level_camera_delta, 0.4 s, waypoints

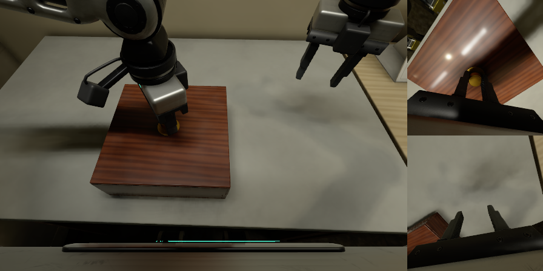R 229 257 302, 0 100 0, 94 0 -34, 56. L -70 297 217, 0 100 -1, -50 1 87, 27. Base. Head 0 58. Camera 1257, 0 85 53, 100 0 0

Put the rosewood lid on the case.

R500500500 L500502500500500500529 B500500500
